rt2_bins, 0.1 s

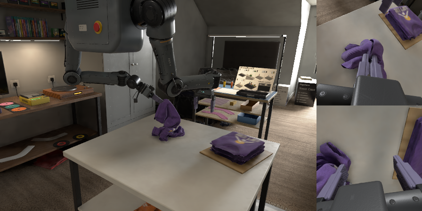R 507 -242 186, 5 0 -100, 1 -100 0, 94. L 406 1 206, 42 -71 -57, -80 -59 14, 5. Base. Camera -669 -774 577, 77 57 -29, 60 -80 1

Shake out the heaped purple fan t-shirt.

0 127 128 128 128 119 129 0 128 127 133 128 126 129 255 128 128 128
